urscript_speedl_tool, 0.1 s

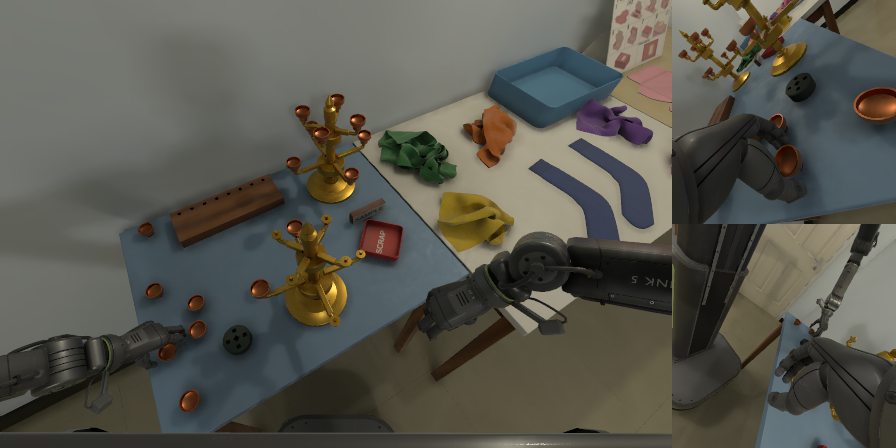R 181 546 168, 0 100 0, -97 0 -26, 20, tips 13 23 105, 20 56 105, 5 56 106, -8 34 55, -18 33 50. L -359 705 168, 0 100 0, -69 0 -73, 52, tips 13 -7 105, 20 -71 105, 6 -72 105, -8 -34 55, -18 -33 50. Base. Head 0 54. Camera 728, 0 81 58, 100 0 0

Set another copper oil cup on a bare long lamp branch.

speedl(in_tool([0.000, 0.000, 0.000, 0.00, 0.00, 0.00]), a=5) # right
rq_move(189) # right
set_thumb([0.000, 0.000, 0.000]) # right
set_index([0.000, 0.000, 0.000]) # right
set_middle([0.000, 0.000, 0.000]) # right
set_ring([0.000, 0.000, 0.000]) # right
set_little([0.000, 0.000, 0.000]) # right
speedl(in_tool([0.000, 0.000, 0.000, 0.00, 0.00, 0.00]), a=5) # left
rq_move(121) # left
set_thumb([0.000, -0.011, 0.000]) # left
set_index([0.000, 0.000, 0.000]) # left
set_middle([0.000, 0.011, 0.001]) # left
set_ring([0.000, 0.000, 0.000]) # left
set_little([0.000, 0.000, 0.000]) # left
set_base([0.000, 0.000, 0.00])
set_head([0.00, 0.00])
